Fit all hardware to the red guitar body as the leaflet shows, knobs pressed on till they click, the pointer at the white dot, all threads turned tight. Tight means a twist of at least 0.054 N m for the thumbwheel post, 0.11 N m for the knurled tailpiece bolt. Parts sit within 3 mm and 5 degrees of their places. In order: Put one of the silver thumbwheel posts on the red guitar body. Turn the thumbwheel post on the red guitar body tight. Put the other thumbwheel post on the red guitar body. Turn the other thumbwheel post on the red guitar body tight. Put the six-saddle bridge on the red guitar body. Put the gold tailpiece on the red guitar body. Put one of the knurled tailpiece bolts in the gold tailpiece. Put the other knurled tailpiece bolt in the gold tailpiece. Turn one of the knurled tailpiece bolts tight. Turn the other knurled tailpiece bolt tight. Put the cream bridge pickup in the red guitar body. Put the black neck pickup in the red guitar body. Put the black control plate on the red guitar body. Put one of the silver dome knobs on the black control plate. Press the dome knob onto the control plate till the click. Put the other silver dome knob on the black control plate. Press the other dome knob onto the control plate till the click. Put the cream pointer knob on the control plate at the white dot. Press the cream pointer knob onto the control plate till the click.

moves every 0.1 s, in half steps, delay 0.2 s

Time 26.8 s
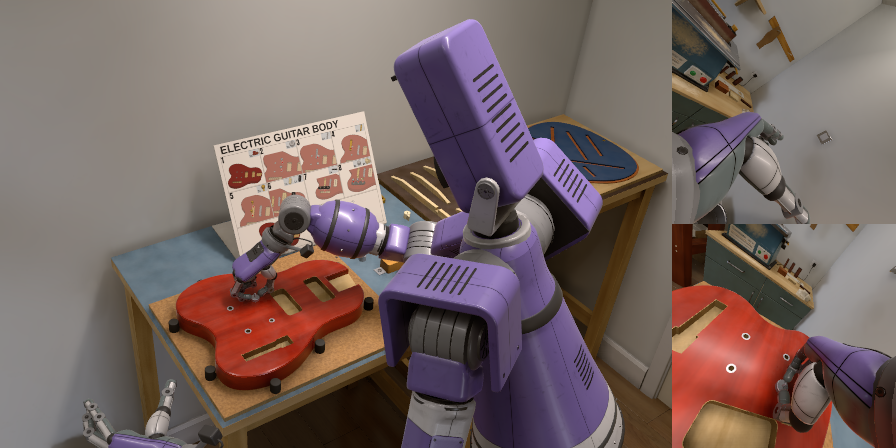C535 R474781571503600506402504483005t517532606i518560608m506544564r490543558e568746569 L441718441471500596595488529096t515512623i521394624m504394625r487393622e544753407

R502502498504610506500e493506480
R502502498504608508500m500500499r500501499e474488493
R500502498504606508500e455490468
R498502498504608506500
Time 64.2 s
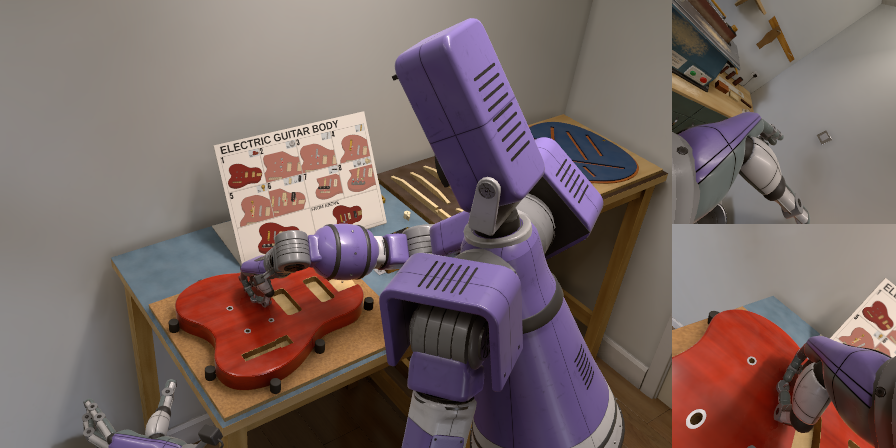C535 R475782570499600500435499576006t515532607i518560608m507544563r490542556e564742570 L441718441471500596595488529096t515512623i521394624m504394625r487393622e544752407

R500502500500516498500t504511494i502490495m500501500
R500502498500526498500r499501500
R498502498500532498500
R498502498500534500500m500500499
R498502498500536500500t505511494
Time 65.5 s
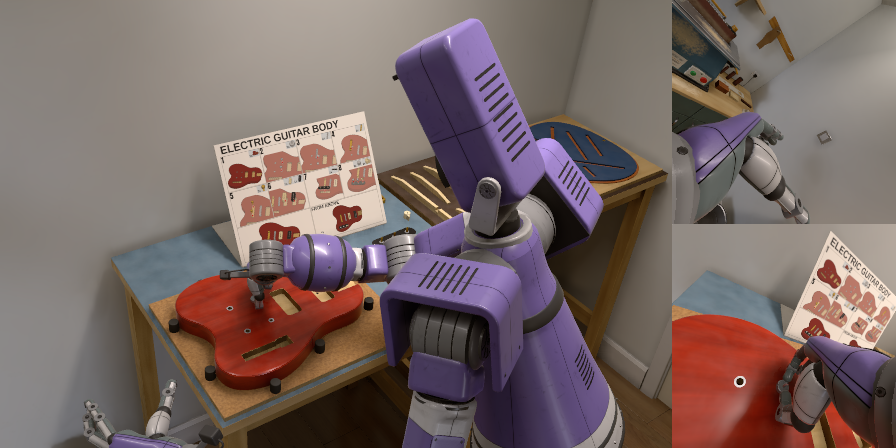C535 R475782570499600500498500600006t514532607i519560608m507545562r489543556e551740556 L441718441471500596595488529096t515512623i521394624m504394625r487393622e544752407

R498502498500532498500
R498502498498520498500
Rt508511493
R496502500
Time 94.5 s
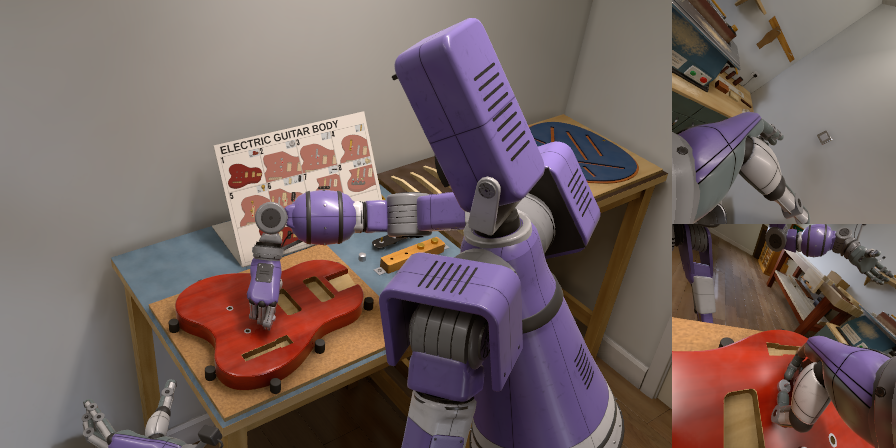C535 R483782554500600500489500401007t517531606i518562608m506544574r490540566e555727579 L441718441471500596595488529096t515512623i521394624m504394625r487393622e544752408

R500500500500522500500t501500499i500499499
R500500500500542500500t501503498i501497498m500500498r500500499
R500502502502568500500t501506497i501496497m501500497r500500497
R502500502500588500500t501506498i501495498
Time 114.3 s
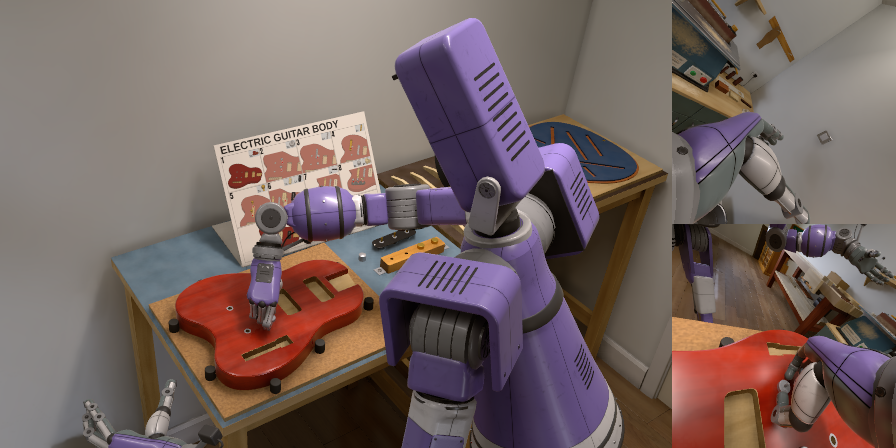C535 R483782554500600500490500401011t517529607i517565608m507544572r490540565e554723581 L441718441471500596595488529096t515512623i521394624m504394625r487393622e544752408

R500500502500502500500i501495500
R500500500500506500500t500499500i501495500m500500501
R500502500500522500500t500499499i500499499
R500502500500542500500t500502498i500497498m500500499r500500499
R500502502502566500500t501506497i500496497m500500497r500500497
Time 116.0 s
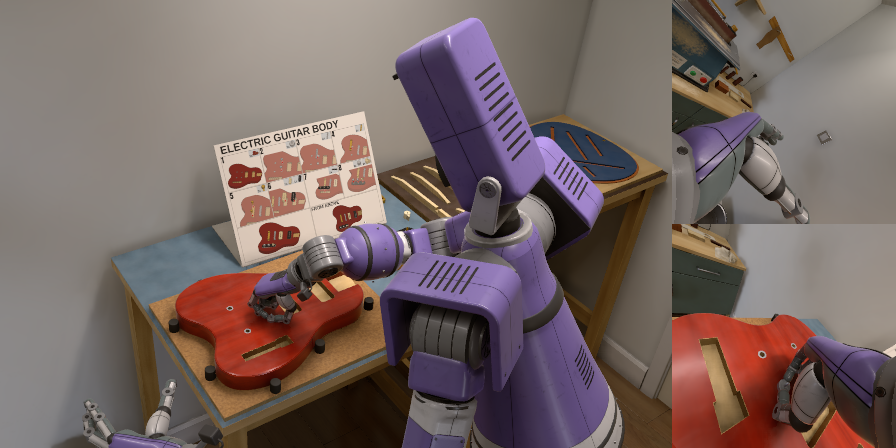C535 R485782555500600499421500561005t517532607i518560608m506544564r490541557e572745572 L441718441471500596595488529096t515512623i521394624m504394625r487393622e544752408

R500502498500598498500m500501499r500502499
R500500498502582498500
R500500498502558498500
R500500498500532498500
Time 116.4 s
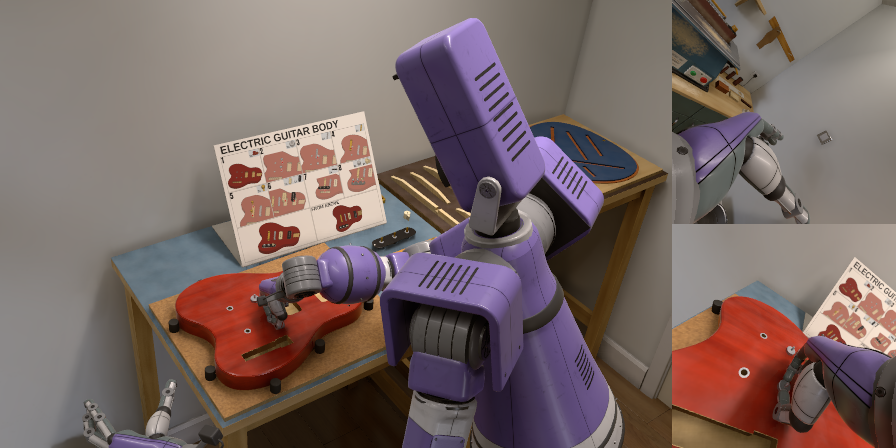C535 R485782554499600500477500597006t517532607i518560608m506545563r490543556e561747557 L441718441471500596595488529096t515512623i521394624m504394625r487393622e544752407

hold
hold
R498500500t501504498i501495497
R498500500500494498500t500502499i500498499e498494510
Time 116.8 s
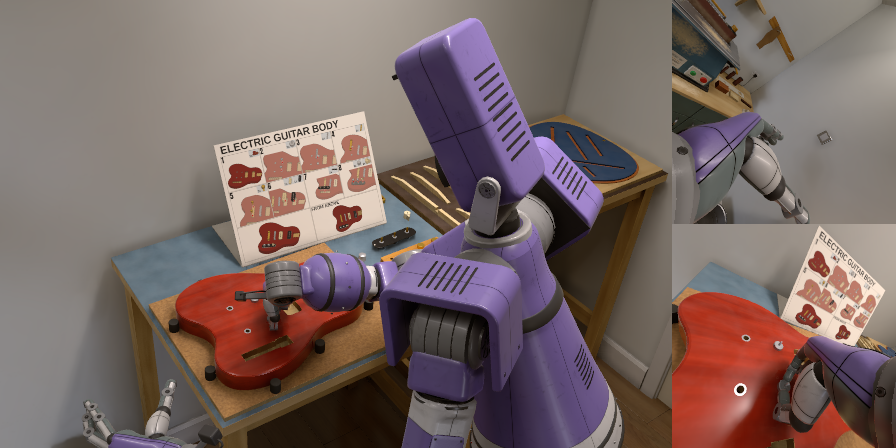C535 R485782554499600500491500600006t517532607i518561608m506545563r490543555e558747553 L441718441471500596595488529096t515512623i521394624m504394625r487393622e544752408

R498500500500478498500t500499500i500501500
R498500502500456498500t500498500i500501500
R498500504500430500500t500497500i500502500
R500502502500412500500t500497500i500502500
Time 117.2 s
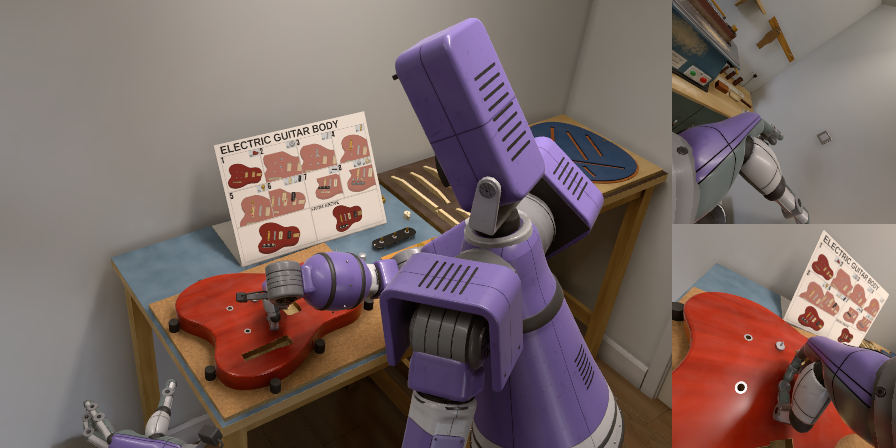C535 R485782554500600500474500597008t516531607i518562609m506545563r490543555e561747557 L441718441471500596595488529096t515512623i521394624m504394625r487393622e544752408

R500502502500402500500i500503500e556484586
R500502502500398500500
R500502502498398498500t500501500m500500501
R498500500498400498500i499502500m500499502r500499502
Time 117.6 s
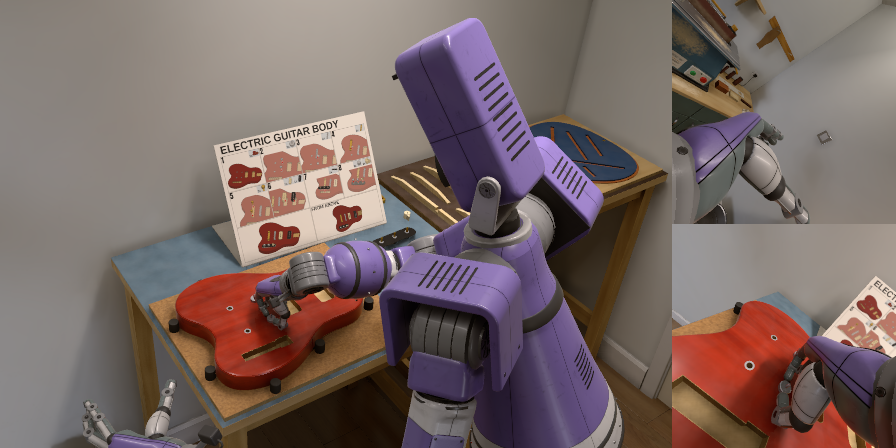C535 R484782555500600501423499564012t517528607i518564608m506545563r490543555e572744574 L441718441471499596595488529096t515512623i521394624m504394625r487393622e544752408

R498500498498400500500
R498500500498400500500
R498502500498402500500
R498502500498402500500e471444531
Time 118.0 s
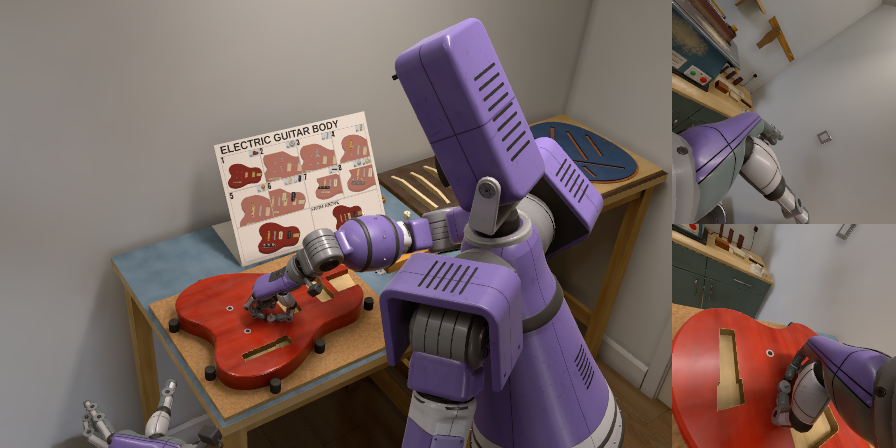C535 R484782554501600501400501495012t517529607i517566608m506544564r490542557e576734587 L441718441471499596595488529096t515512623i521394624m504394625r487393622e544752408

R498500500498406500500
R498500502498410500500
R500500498498406498500
R500500498498402498500
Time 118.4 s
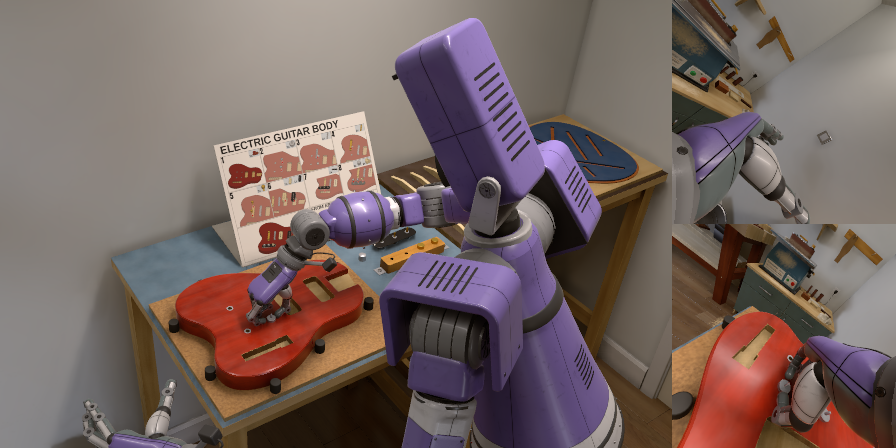C535 R484782554500600501434501425012t517529607i517566608m506544564r490542557e569726590 L441718441471500596595488529096t515512623i521394624m504394625r487393622e544752408

R498500496498420500500
R498500498500448500500
R500500500500474500500i500499500
R502500500
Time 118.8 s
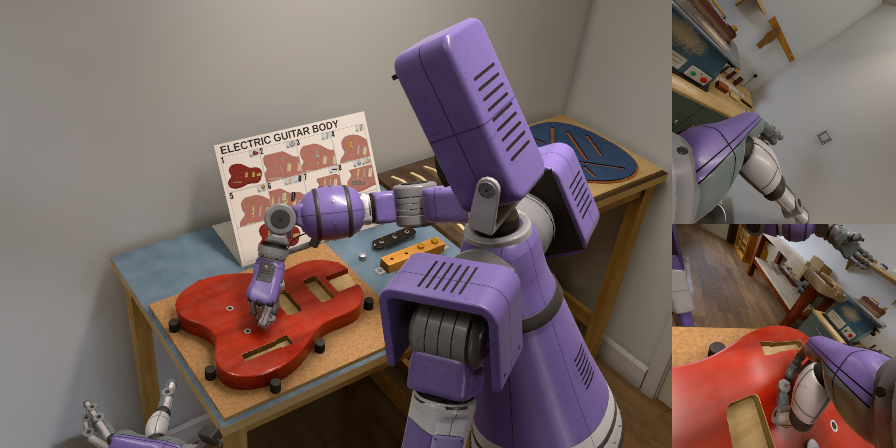C535 R483782554500600499483499402012t517529607i517566608m506544564r490542557e555723582 L441718441471500596595488529096t515512623i521394624m504394625r487393622e544752408

Rm500500502r500499502
R500500500502500500500m500499504r500499504
Rt501500500m500500506r500499505
Rt501501500i500499500m500499508r500499507
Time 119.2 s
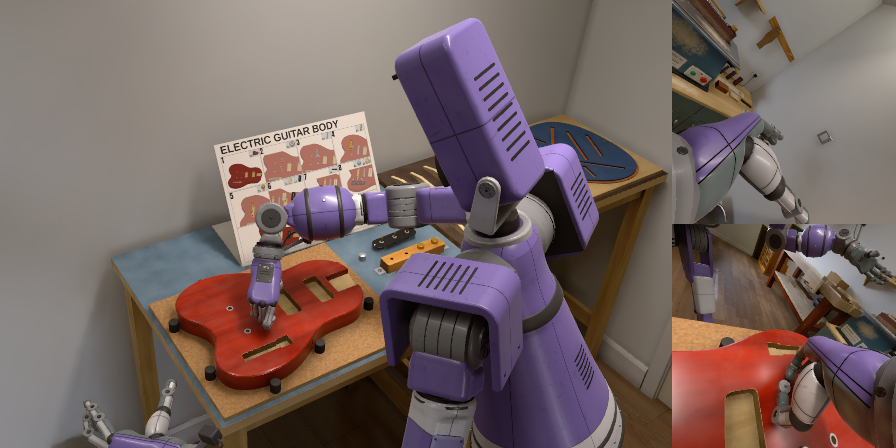C535 R484782554500600499490499401011t517529607i517565608m506544565r490542558e554722582 L441718441471500596595488529096t515512623i521394624m504394625r487393622e544752408

Rt501505500i501495500m500500506
hold
R500500502500502500500t500499500i501495500
Rt500499499i500499499
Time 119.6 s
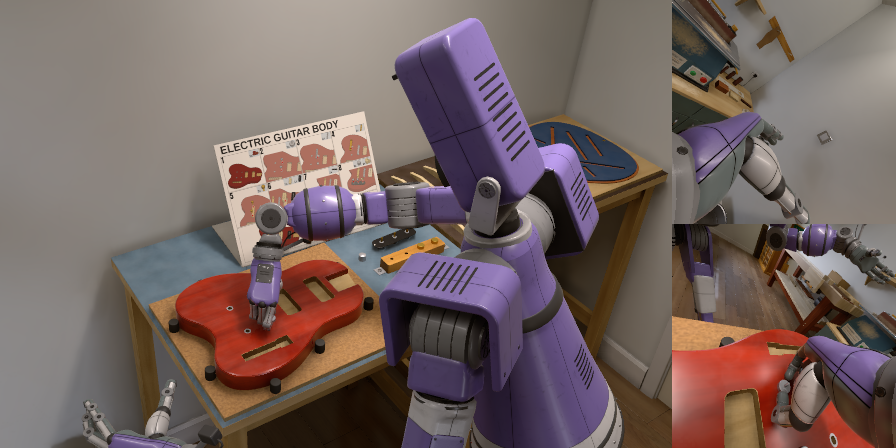C535 R484782554500600500490500401008t517530607i518563608m506543574r490540566e554722582 L441718441471500596595488529096t515512623i521394624m504394625r487393622e544752408

R500502500500518498500t500501498i500497498m500500499r500500499
R500502502500540500500t501505497i501495497m500500497r500500497
R500500502500564500500t501506497i501494497e556510538
R502500502500588500500m500500497r500500497
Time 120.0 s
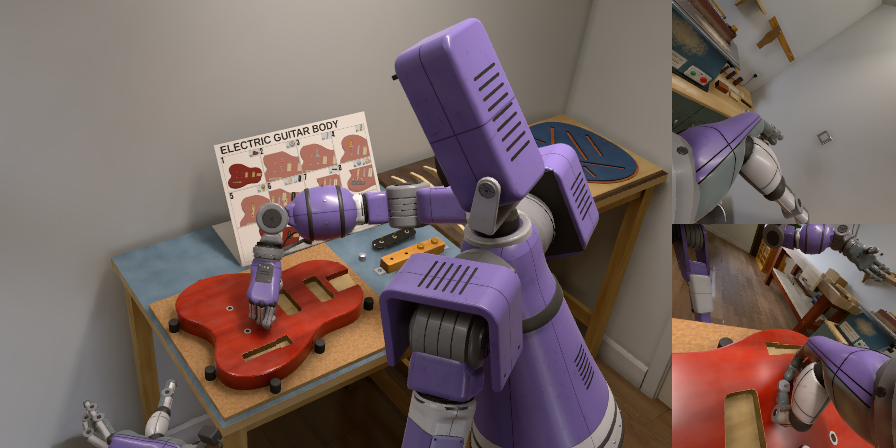C535 R483782554500600500480500402007t517530606i518561608m506544574r490540566e558724584 L441718441471499596595488529096t515512623i521394624m504394625r487393622e544752407

R502500502500600500500t501505498i501494497m500500497r500500497e575516533
R502500500498600502500i501494498m500500497e568544505
R502500500498600502500t500505498m500500497r500500497e559572475
R502500500500604502500i501493497m500500497r500500497
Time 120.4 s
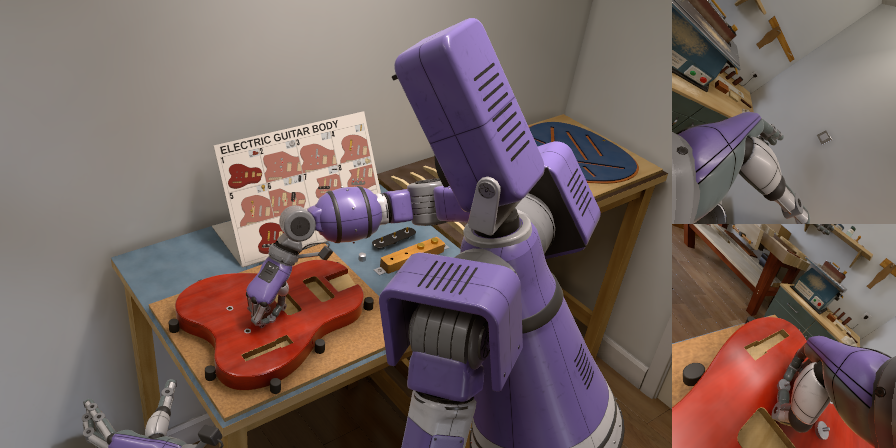C535 R484782554501600501425501434005t518532606i518561608m506544569r490541562e572728590 L441718441471499596595488529096t515512623i521394624m504394625r487393622e544752408

R502500500502606500500
R502500500502608500500m500500497r500501497
R500500500500598502500
R500500500502580502500
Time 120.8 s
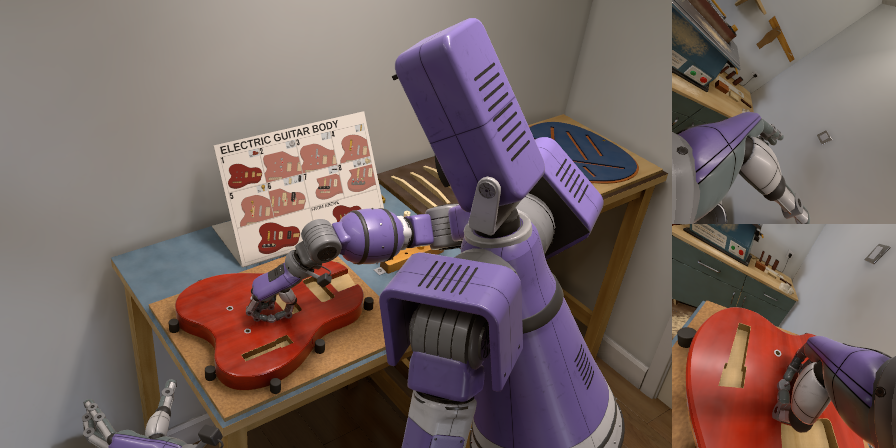C535 R484782555501600500401501516005t517532606i518561608m506544566r490541558e577742580 L441718441471500596595488529096t515512623i521394624m504394625r487393622e544752407

R500500500502552500500m500501498r500501499
hold
R498500500502506500500
hold
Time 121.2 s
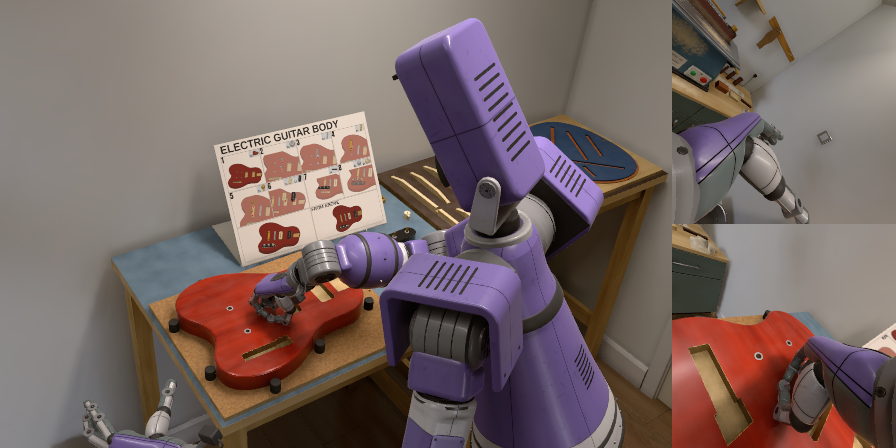C535 R485782555500600499416500554006t516532606i518561608m506545563r490542556e574747571 L441718441471500596595488529096t515512623i521394624m504394625r487393622e544752407

hold
R498500500500500498500t503506497i501492496r500501500
R498500500500504498500t503510495i502489494
R500500500500516500500
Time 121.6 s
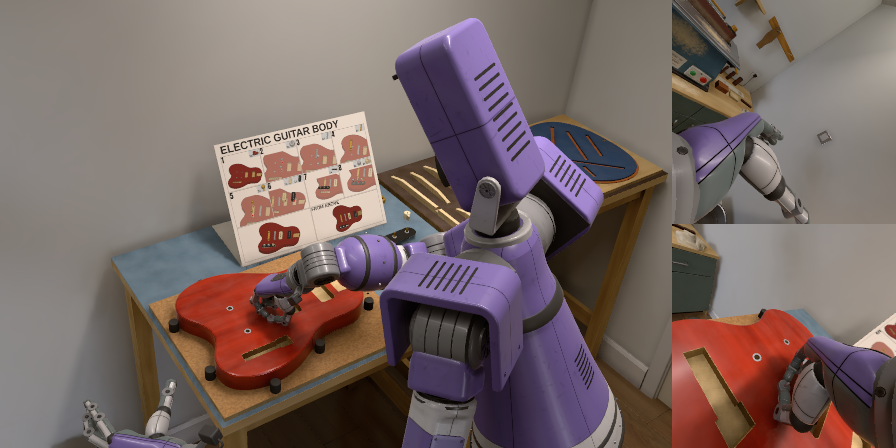C535 R485782555500600500416500554006t516532606i518561608m506545563r490543556e574747571 L441718441471500596595488529096t515512623i521394624m504394625r487393622e544752407

R500500500500528500500
R500500500500532500500
R500500500500534500500
R500500500500534498500
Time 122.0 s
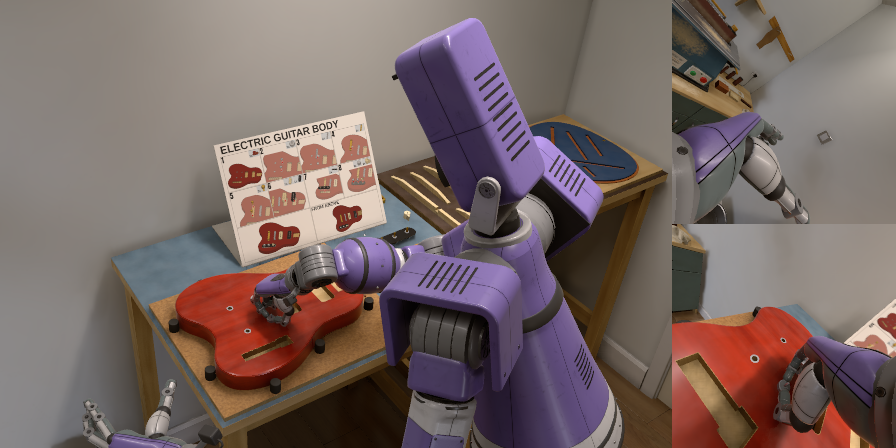C535 R485782555500600500425500566006t516532606i519561608m506545563r490543556e572749567 L441718441471500596595488529096t515512623i521394624m504394625r487393622e544752407

R500500500500534498500
R500500500502536500500
R500500500502534500500
R498500500500534500500
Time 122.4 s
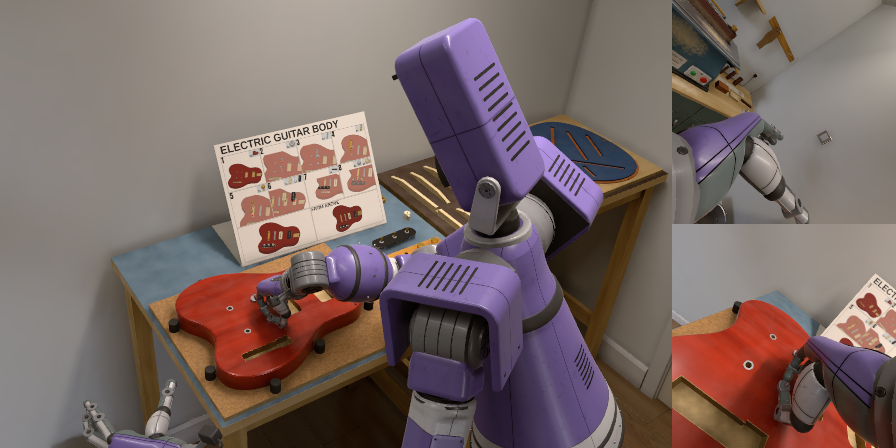C535 R485782554500600500447500585006t515532606i519560608m506545563r490543556e568750560 L441718441471500596595488529096t515512623i521394624m504394625r487393622e544752407

R498500498500534500500t505511494
R498500498500534498500
R498502498500534498500
R498502498500534500500
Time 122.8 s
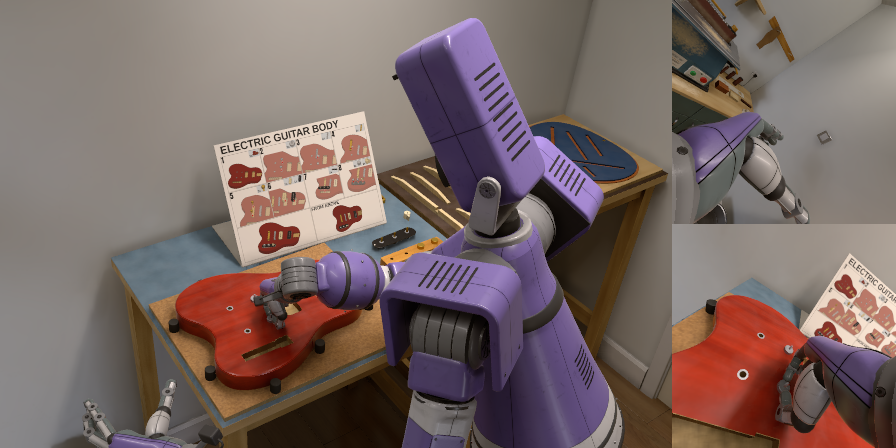C535 R485782554500600500466500594005t514532607i519560608m506545563r490543556e563750554 L441718441471500596595488529096t515512623i521394624m504394625r487393622e544752408

R498500498500532500500
R496500498500522500500
hold
Rt508511494
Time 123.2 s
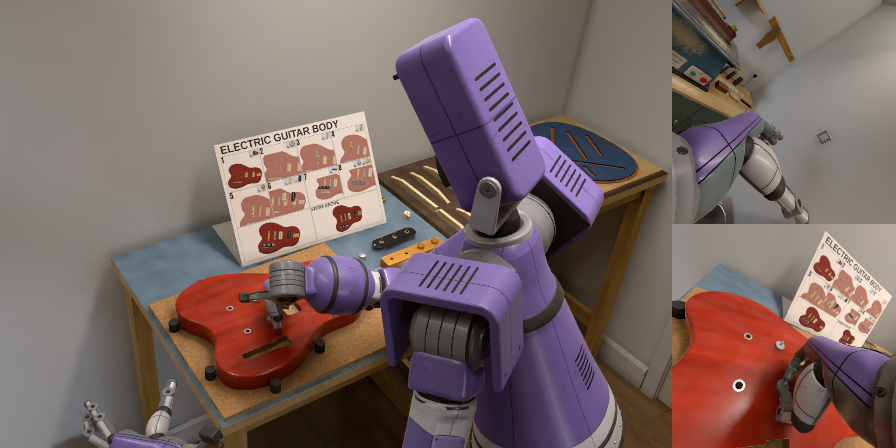C535 R486782554500600500490500599005t513532606i519560607m506545563r490543556e559749548 L441718441471500596595488529096t515512623i521394624m504394625r487393622e544752408

hold
hold
R498500500
hold
hold
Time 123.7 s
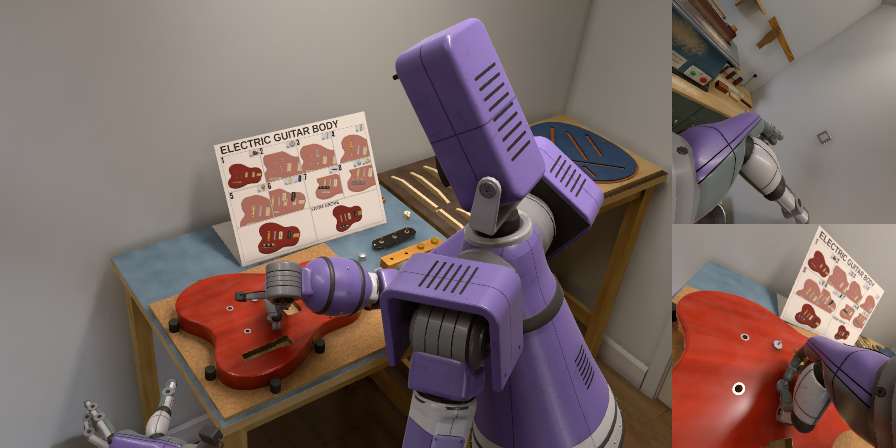C535 R486782554500600500491500600005t514533607i519560607m506545563r490543556e559749548 L441718441471500596595488529096t515512623i521394624m504394625r487393622e544752408

hold
Rt505507496i500494497
Rt501501500i500499500
Rt500499500i500501500
Rt500498500i500502500
Rt500497501i500502500
Rt500497501i500503500
Rt500497500
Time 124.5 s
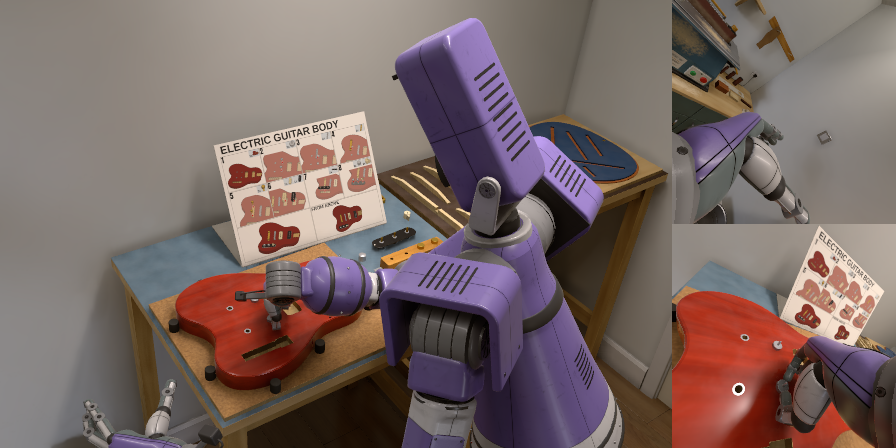C535 R485782554500600500491500600008t513531607i518562608m506545563r490543556e559749548 L441718441471500596595488529096t515512623i521394624m504394625r487393622e544752407

Rt502499499i500502500m500499503r500499502
Rt503500499m500500506r500498506
Ri499501500m500500506r500497507
Rt502500500m500500506r500498506
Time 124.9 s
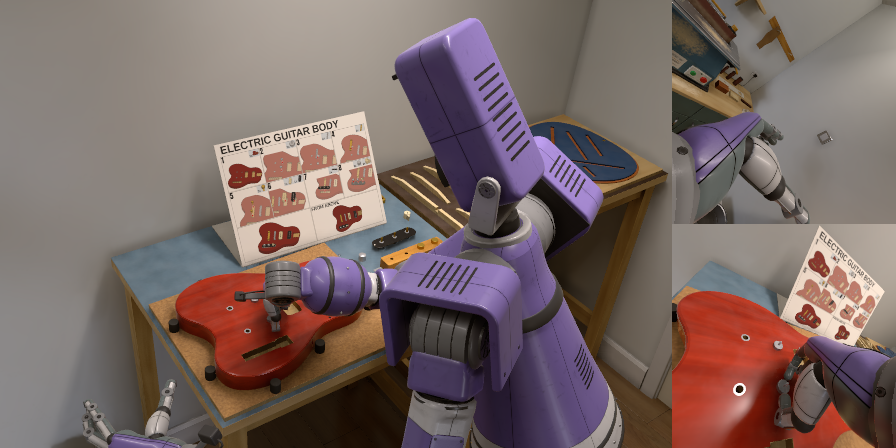C535 R485782554500600500491500600011t514528607i518564608m506544564r490543557e559749548 L441718441471500596595488529096t515512623i521394624m504394625r487393622e544752407

Rm500499505r500499504
Rt501500500m500499505r500500503
Rm500500502
Rm500500502
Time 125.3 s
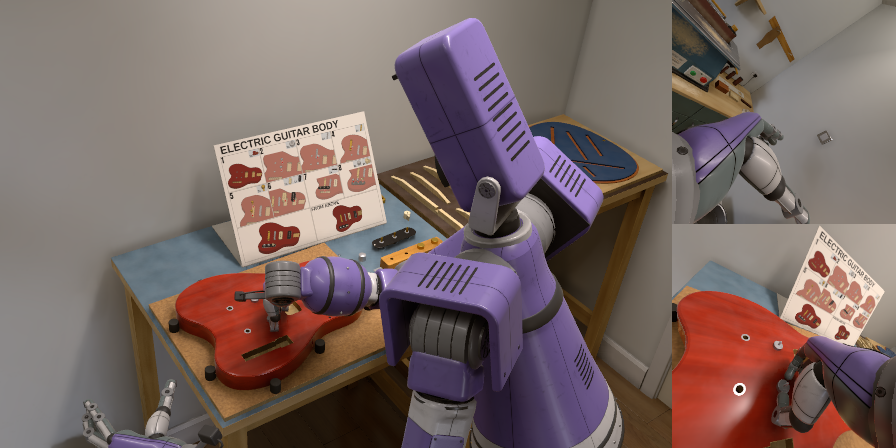C535 R485782554500600500491500600011t517528607i517565608m506543572r490540564e559749548 L441718441471500596595488529096t515512623i521394624m504394625r487393622e544752407

R500494500
R498480500
R496468500
R496460500e491500478
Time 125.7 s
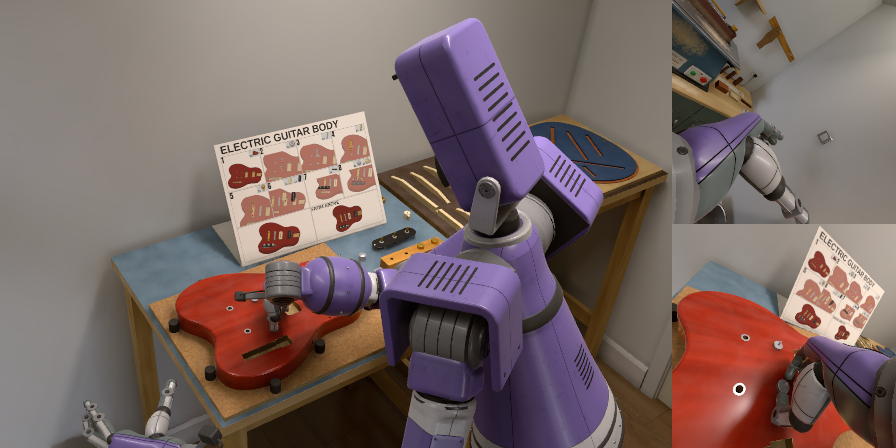C535 R485780554500600500491500600011t517528607i517565608m506543574r490540566e559749548 L441718441471500596595488529096t515512623i521394624m504394625r487393622e544752407

R500464500e496508458
Re499506470
hold
hold
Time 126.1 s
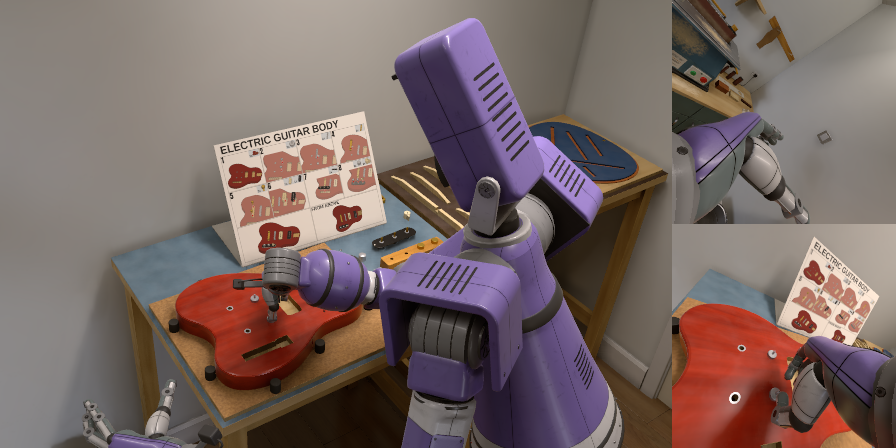C535 R485773554500600499491501600011t517528607i517565608m506543574r490540566e557749543 L441718441471499596595488529096t515512623i521394624m504394625r487393622e544752407

R500500500
Ri500500501
Rt501496507i499507509
Rt501482516i497521517
Rt501472517i498534514
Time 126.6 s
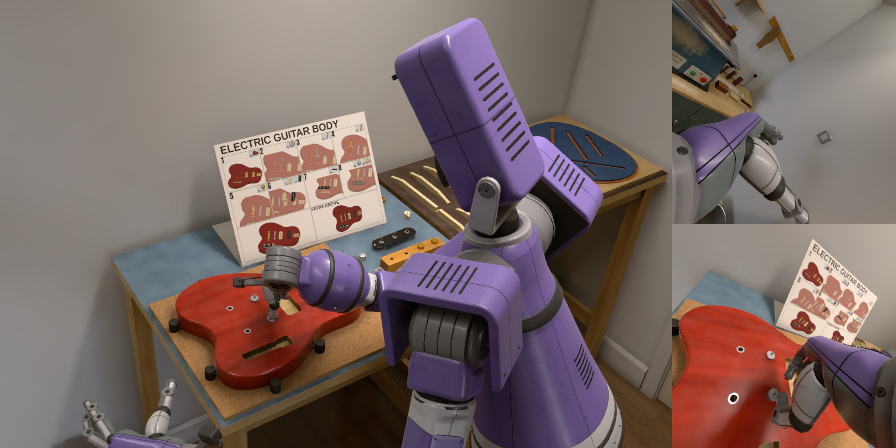C535 R485773554500600500491500600012t517528608i517567610m506543574r490540566e558749543 L441718441471500596595488529096t515512623i521394624m504394625r487393622e544752407

Rt500466510i499529507
Rt498476502
Rt497488499i501507499
Rt497495498
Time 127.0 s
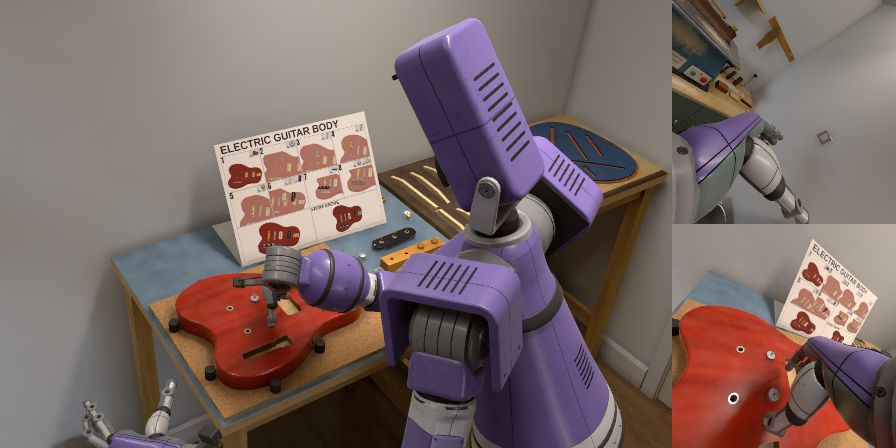C535 R485773554500600500491500600065t518492625i515602625m506543575r490540566e557749543 L441718441471500596595488529096t515512623i521394624m504394625r487393622e544752407

Ri500502499
R504494502t499507501i499496501e502504490
R516476511500498500500t500513501i500490501e509510470
R535466526500496498500t500517501i500488500e522518463
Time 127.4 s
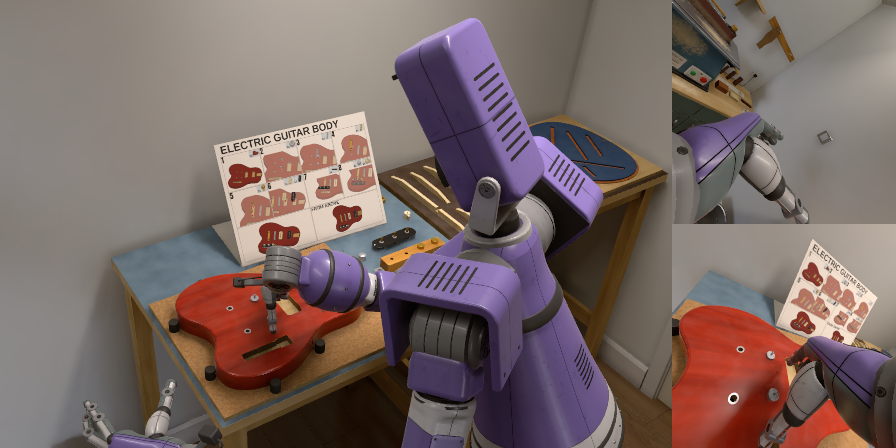C535 R485773554500600500491500600070t515488623i515604624m506543575r490540566e558750542 L441718441471500596595488529096t515512623i521394624m504394625r487393622e544752407

R562472545502492494500t500513500e539526476
R580482557502488490500t500512500i500491499e552530492
R587488566503486488500t500514500i500488500e558528508
R589494566503484486500t500515500i500486500e559524521
